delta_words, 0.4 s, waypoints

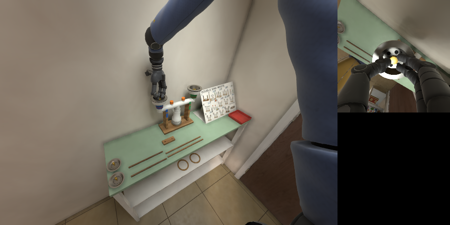R -67 382 660, 0 100 0, 48 0 88, 13, tips 0 -18 176, 15 17 178, -15 17 178. Base. Head -8 38. Camera 715, 0 62 78, 100 0 0

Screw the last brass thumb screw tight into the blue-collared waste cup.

R near 1 tipaway 0 close 5t500505500i500496500m500496500 B500500500 E501500
